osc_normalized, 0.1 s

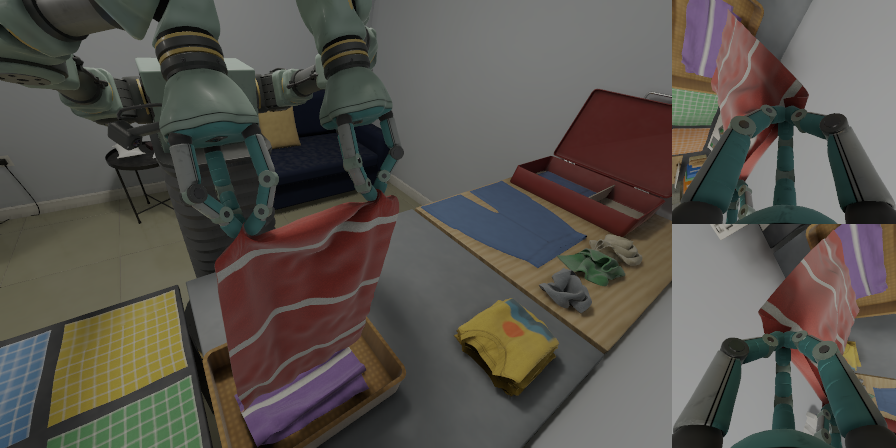R 707 -96 1300, 55 0 -84, -42 87 -27, 0, tips 0 -6 145, 3 3 147, -10 5 146. L 707 84 1300, 54 0 -84, 42 87 27, 0, tips 0 8 146, 5 -1 147, -9 -3 147. Base. Camera 955 -147 1492, -64 46 -61, 53 84 8

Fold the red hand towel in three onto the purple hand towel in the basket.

[0.068, 0.001, -0.002, -0.003, -0.006, 0.003, 0.43, 0.000, 0.000, 0.000, 0.000, 0.000, 0.000, 0.000, 0.000, 0.000, 0.067, -0.003, -0.001, 0.001, -0.017, -0.002, 0.40, 0.000, 0.000, 0.000, 0.000, 0.000, 0.000, 0.000, 0.000, 0.000, 0.000, 0.000, 0.000]
